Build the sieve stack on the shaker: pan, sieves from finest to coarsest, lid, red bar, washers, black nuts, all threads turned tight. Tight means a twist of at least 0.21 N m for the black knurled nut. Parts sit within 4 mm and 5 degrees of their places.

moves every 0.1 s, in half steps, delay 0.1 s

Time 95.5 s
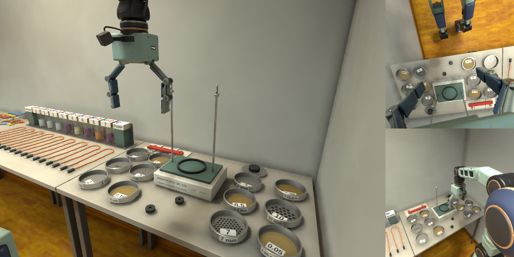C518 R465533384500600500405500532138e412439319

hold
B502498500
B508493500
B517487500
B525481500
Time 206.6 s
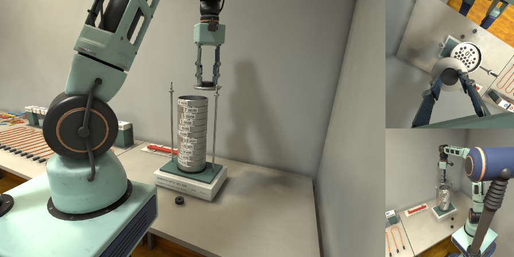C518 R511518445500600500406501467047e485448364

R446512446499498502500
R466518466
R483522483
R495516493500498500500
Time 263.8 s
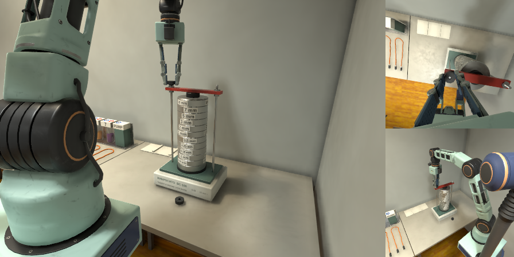C518 R481518444500600500600500495029e452447362

hold
hold
R498500499500498500514
hold
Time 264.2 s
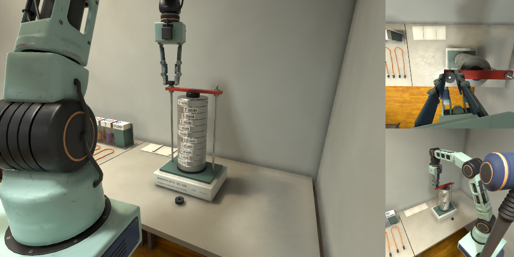C518 R481518444500600500599500484029e452447362

hold
hold
R502498501500494500500
R502498501500456500500
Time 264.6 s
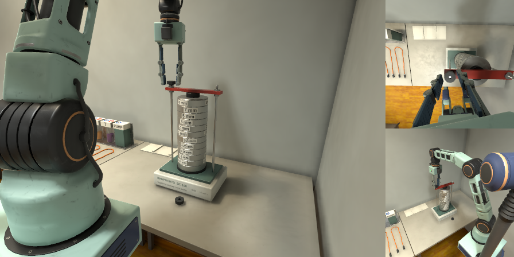C518 R481518444500600500599500484043e452447361

R500500500500416500500
R501502498500402500500
R500500500500398500500
R502500501500396500500
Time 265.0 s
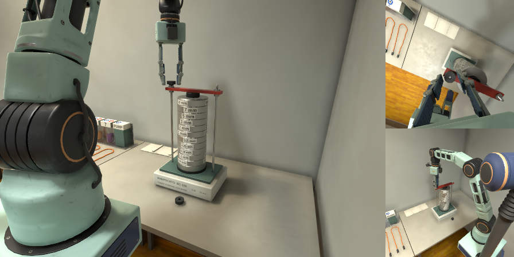C518 R481518444500600500594500535043e454447361

R502500501500398500500
R500500500500396500500
R500500500500396500500
R500500500500398500500
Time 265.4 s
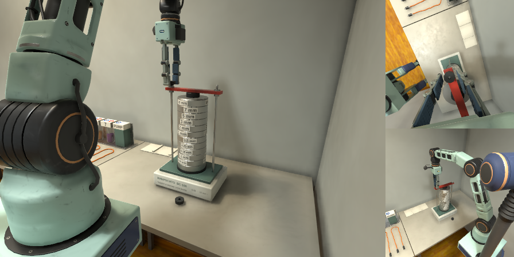C518 R481518444500600500540500591043e456447361

R500500500500398500500
R500500500500396500500
R500500500500396500500
R501500498500396500500
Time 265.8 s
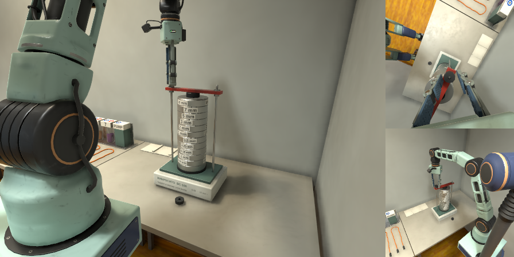C518 R481518444500600500464500593043e458447360

R501500498500398500500
R500500500500396500500
R500500500500396500500
R500500500500398500500
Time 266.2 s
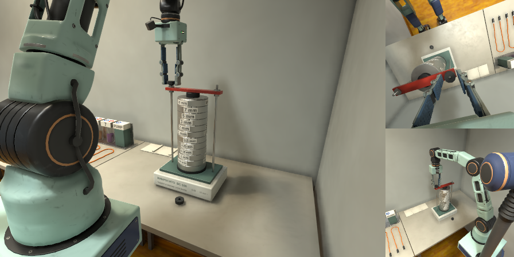C518 R481518444500600500408500539043e461447359

R500502500500396500500
R500502500500396500500
R500500500500398500500
R500500500500398500500
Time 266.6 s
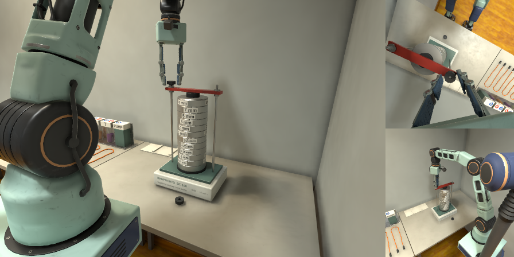C518 R481518444500600500407500462043e463447359

R500500500500398500500
R500500500500398500500
R500500500500400500500
R501500498500416500500
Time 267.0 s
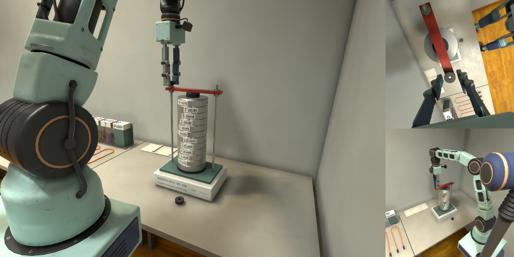C518 R481518444500600500461500408043e465448359

R500500500500440500500
R500500500500468500500
hold
hold
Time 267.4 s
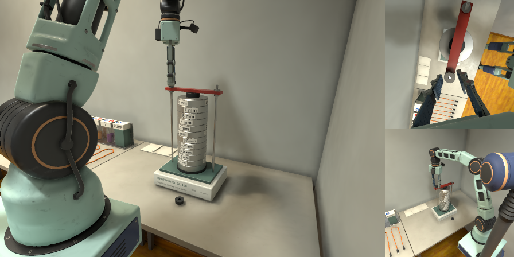C518 R481518444500600500507500400043e467448359

R500500500500500500477
hold
hold
hold
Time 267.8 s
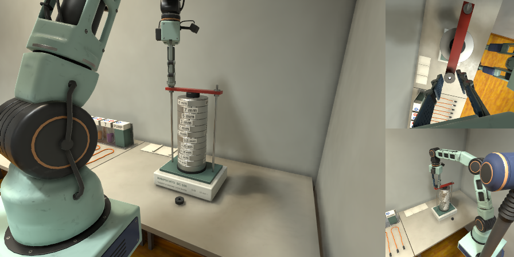C518 R481518444500600500508500400036e467448359

hold
hold
R500500500500508500500
R500500500500544500500
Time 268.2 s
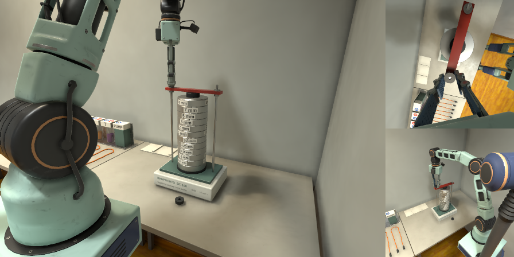C518 R481518444500600500508500400030e467448359

R500500500500582500500
R500500500500598500500
R500500500500602500500
R499500502500604500500
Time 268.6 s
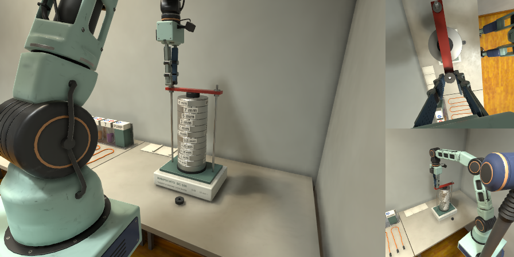C518 R481518444500600500457500409030e465447359

R499500502500604500500
R499500502500604500500
R500500503500602500500
R500500503498602499500
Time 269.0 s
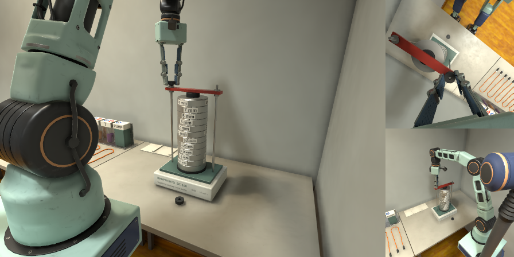C518 R481518444500600500406500466030e462447359

R500500503498602499500
R500500503500602500500
R502500501500604500500
R502500501500604500500e497500500
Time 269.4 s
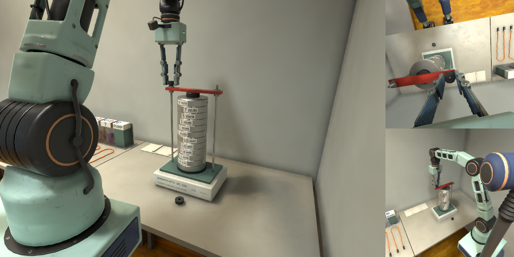C518 R481518444500600500409500542030e460447360

R502500501500604500500
R502500501501604498500
R502500501501602498500
R502500501500602500500
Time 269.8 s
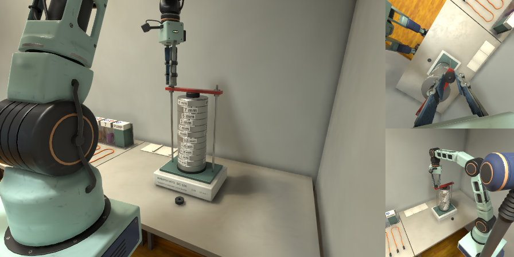C518 R480518444500600500466500594030e458447360

R502500501500602500500
R502500501498602499500
R503500500498602499500
R501500498498602499500
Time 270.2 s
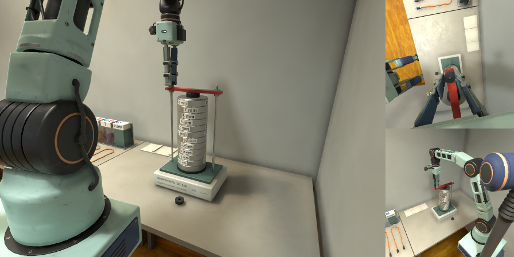C518 R481518444500600500542500591030e456447361

R501500498498602499500
R501500498498604499500
R501498498500600500500
R500498500500586500500
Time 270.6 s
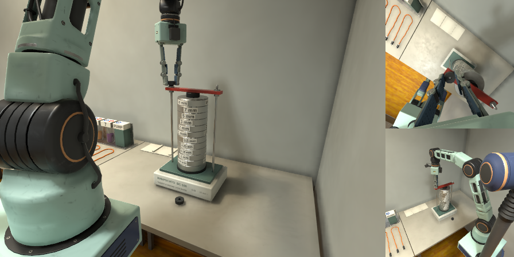C518 R481518445500600500594500534030e454447362

R498498499498568499500
R498498499498538499500
hold
hold
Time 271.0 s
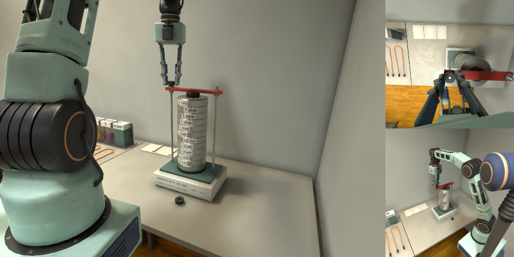C518 R481518445500600500599500484030e452447362

R498498499500500500513
hold
hold
R500500500
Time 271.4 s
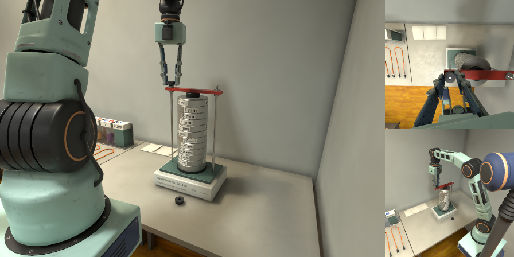C518 R481518444500600500599500484035e452447362

R502502501500492500500
R502502501500456500500
R500500500500418500500
R500500500500400500500
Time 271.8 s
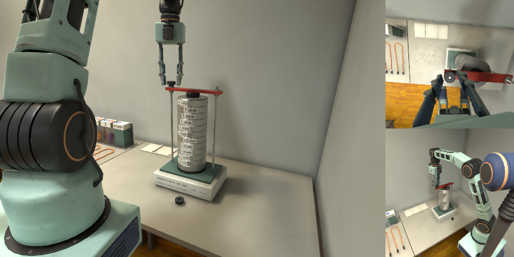C518 R481518445500600500600500498043e452447362

R501500498500396500500
R500500500500396500500
R500500500500398500500
R500500500500398500500
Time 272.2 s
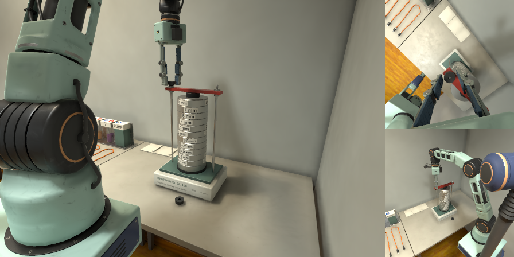C518 R481518444500600500572500569043e455447361

R500500500500396500500
R500500500499396502500
R500500500499398502500
R502500501502396501500
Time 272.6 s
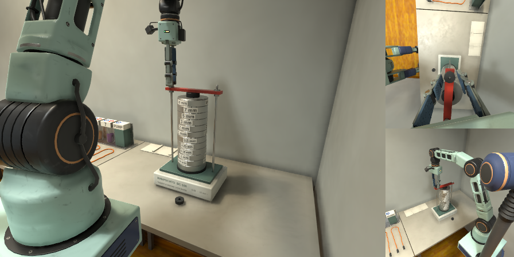C518 R481518444500600500502500600043e457447361

R501500498502396501500
R501500498500396500500
R500500500500398500500
R500500500500398500500
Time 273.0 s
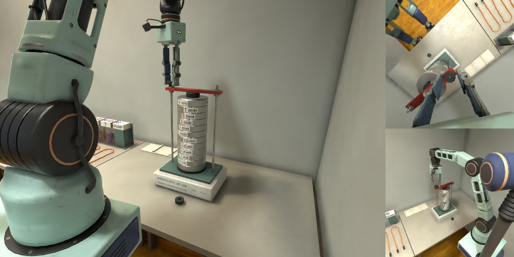C518 R481518444500600500430500572043e459447360

R500500500500398500500
R500500500500396500500
R500500500500396500500
R500500500500396500500
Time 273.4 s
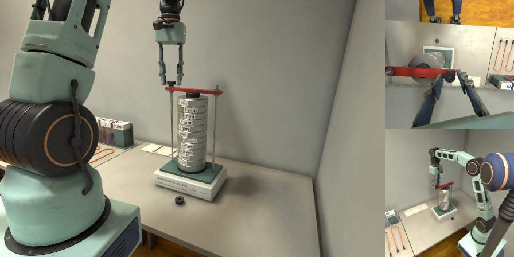C518 R481518445500600500400500502043e461447360

R500500500500396500500
R500500500500396500500e520502496
R500500500500398500500
R501500498502398501500
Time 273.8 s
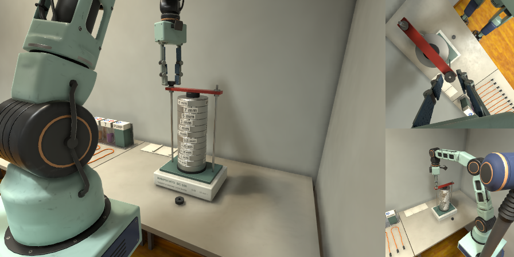C518 R481518445500600500429500429043e464447359

R500500500502400501500
R500500500500418500500
R500500500500440500500
R500500500500468500500
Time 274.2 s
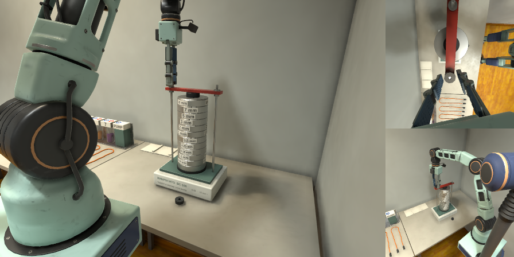C518 R481518444500600500493500400043e467448358

R500500500500490500500
hold
R500500500500502500477
hold
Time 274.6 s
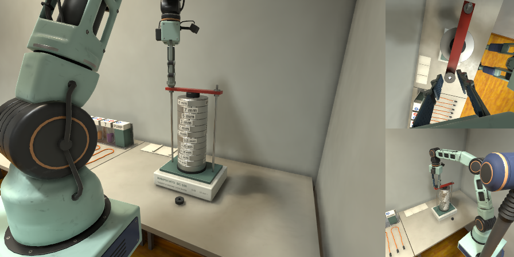C518 R481518445500600500508500400043e468448358

R500500500500500500500
hold
hold
hold
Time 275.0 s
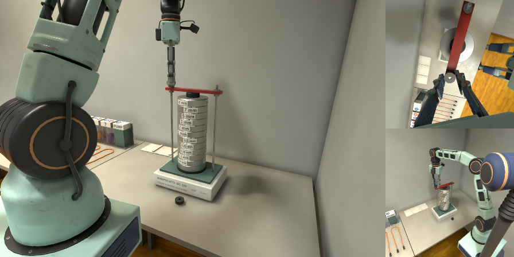C518 R481518444500600500508500400031e468448358

R500500500500508500500
R500500500500544500500
R500500500500582500500
R500500500500598500500
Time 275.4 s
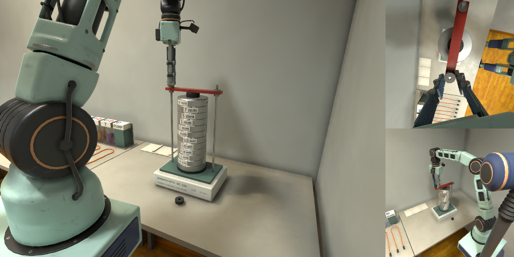C518 R481518444500600500493500400031e467448358

R499502502498602499500
R500500503498602499500
R500500503500602500500
R500500503500602500500
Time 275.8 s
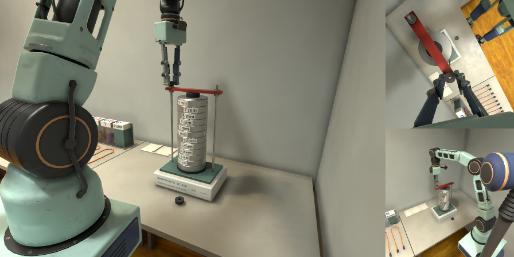C518 R481518444500600500426500433031e464447359

R500500503500602500500
R500500503500602500500
R500500503500602500500
R500500503500604500500
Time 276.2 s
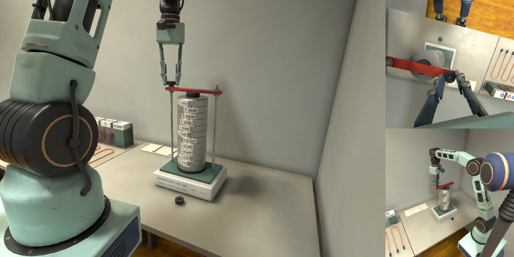C518 R481518444500600500400500505030e462447360

R500500503500604500500
R503500503500602500500
R503500503500602500500
R503500503498602499500
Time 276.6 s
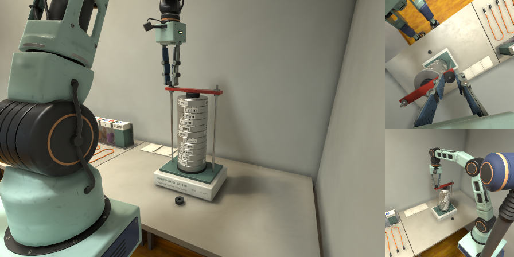C518 R481518444500600500433500574030e459447360

R502500501498602499500
R502500501500602497500
R502500501500602497500
R502500501498602499500
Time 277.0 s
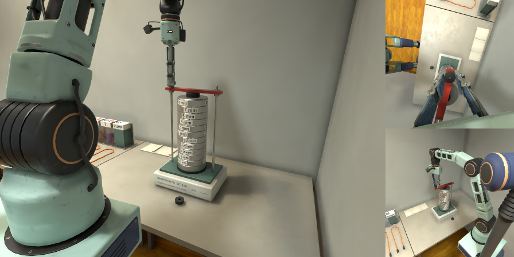C518 R480518444500600500504500600030e457447361

R502500501500604500500
R502500501500604500500
R502500501498602499500
R502500501498604499500
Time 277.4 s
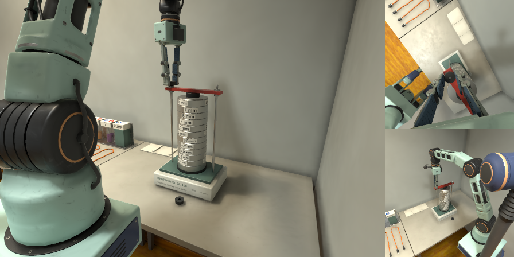C518 R481518444500600500574500568030e454447361

R500500500500600500500
R500500500500586500500
R500500500500568500500e500500500
R500500500500538500500
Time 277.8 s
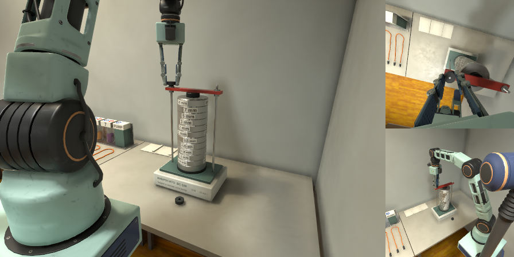C518 R481518445500600500600500501030e452447362

hold
hold
R500500500500500500512
hold
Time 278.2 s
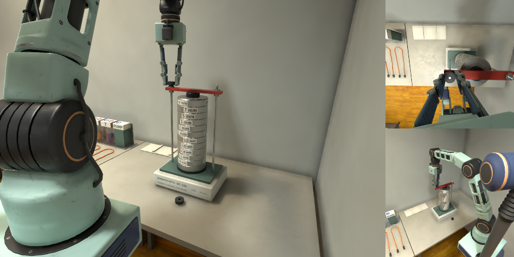C518 R481518445500600500599500484030e453447362

hold
hold
R500500500500492500500
R500500500500456500500
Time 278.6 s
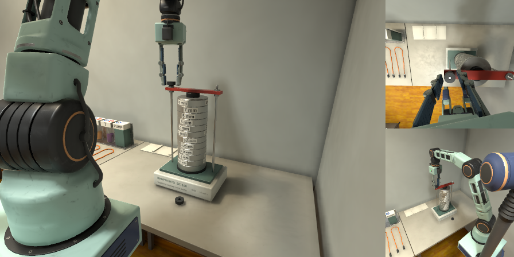C518 R481518445500600500599500484043e453447362

R500500500500418500500
R500500500500400500500
R500500500500396500500
R500500500500396500500
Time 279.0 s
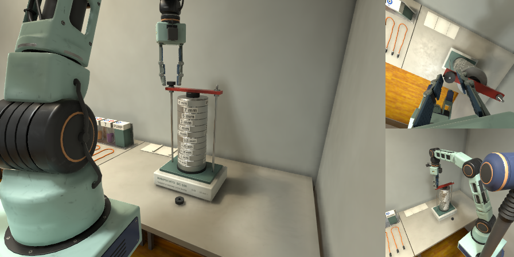C518 R481518445500600500593500536043e454447362

R501500498500396500500
R500500500500396500500
R500500500500396500500
R500500500500396500500
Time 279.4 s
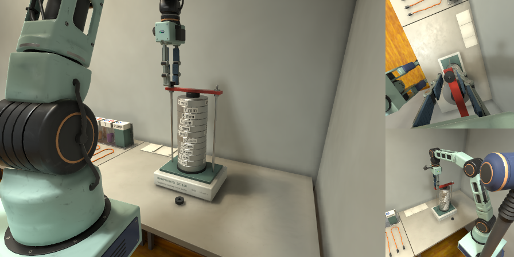C518 R481518444500600500540500592043e456447361

R501500498499396502500
R500500500499396502500
R502502501502396501500
R500500500502398501500
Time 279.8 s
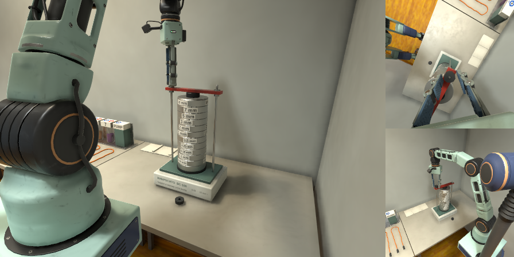C518 R481518445500600500462500593043e458447361

R500500500500396500500
R500500500500394500500
R500500500500396500500
R500500500500398500500
